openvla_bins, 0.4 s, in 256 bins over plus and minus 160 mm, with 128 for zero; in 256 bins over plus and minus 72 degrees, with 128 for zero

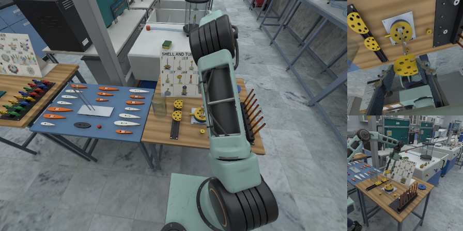R 173 -133 680, -6 91 41, 99 9 -7, 58. Base. Camera 704, 0 -59 -81

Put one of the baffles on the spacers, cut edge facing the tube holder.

128 132 133 128 128 128 90 128 128 128
